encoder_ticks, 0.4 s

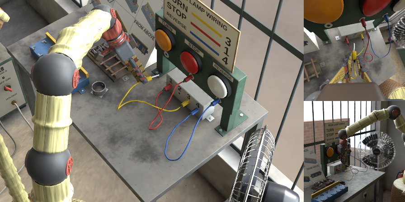R joints -48 14 12 92 -29 66 68, 506 341 1002, 31 -32 -90, -17 -94 28, 14. Torso joints 86. Camera -30 -650 2345, 30 52 -80, 86 -51 0
1505,2210,2189,3096,1716,2798,2824,14,86

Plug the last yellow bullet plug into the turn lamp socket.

1490,2348,2149,2949,1694,2901,2595,0,86
